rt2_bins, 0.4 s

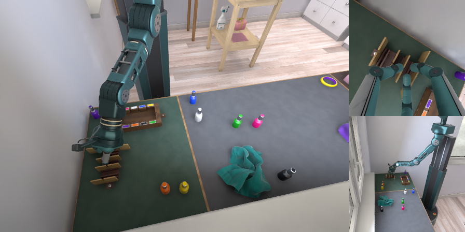R 343 -473 78, -19 -37 -91, -89 45 0, 19, tips 0 -18 152, 15 9 152, -15 9 152. Base. Camera 689 -418 622, -47 36 -80, 61 79 -1

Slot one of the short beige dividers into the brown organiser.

0 128 128 125 128 128 128 222 128 128 128 128 128 128 128 128 128 128 128 128
